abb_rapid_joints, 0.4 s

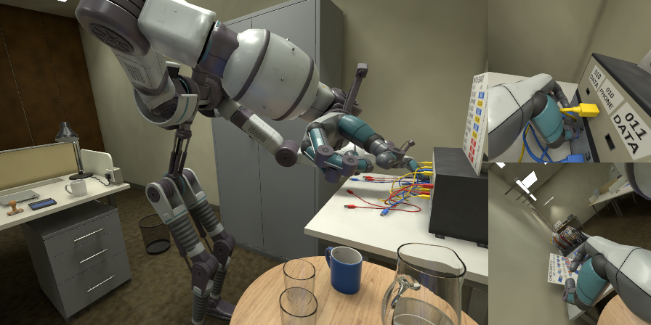R joints 139 53 -139 102 43 -109 -154, 736 -596 1157, 66 -67 -34, -71 -70 0, 7, tips 24 39 133, 26 78 135, 9 54 93. L joints 64 10 -9 55 -26 -57 113, 1025 386 847, 71 -10 -69, -9 -99 4, 5, tips 24 -40 133, 27 -77 135, 9 -54 92. Torso joints 493. Base. Camera 702 -926 1251, -41 88 -24, 91 40 -7
T_ROB_R: MoveAbsJ [138.7,53.1,-138.9,101.9,43.1,-109.0,-154.0], vmax, fine, tool0;
T_ROB_R: g_MoveTo 6.9;
T_ROB_R: Set_thumb [24.0,38.7,133.2];
T_ROB_R: Set_index [26.2,77.9,135.4];
T_ROB_R: Set_middle [8.8,54.0,93.0];
T_ROB_L: MoveAbsJ [63.6,10.5,-8.8,55.2,-25.8,-56.8,113.0], vmax, fine, tool0;
T_ROB_L: g_MoveTo 5.3;
T_ROB_L: Set_thumb [24.5,-40.1,133.3];
T_ROB_L: Set_index [26.7,-77.1,135.0];
T_ROB_L: Set_middle [8.6,-54.5,92.3];
Set_torso [493.0];
Set_base [0.0,0.0,0.0];

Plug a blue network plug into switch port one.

T_ROB_R: g_MoveTo 7.0;
T_ROB_R: Set_thumb [24.1,38.8,133.2];
T_ROB_R: Set_index [26.1,77.7,135.4];
T_ROB_R: Set_middle [8.8,54.1,92.4];
T_ROB_L: MoveAbsJ [62.8,10.7,-8.5,56.5,-25.0,-57.5,112.3], vmax, fine, tool0;
T_ROB_L: g_MoveTo 6.4;
T_ROB_L: Set_thumb [24.5,-39.1,133.7];
T_ROB_L: Set_index [25.9,-76.6,135.2];
T_ROB_L: Set_middle [8.6,-54.7,92.5];
Set_base [-0.1,0.0,0.0];
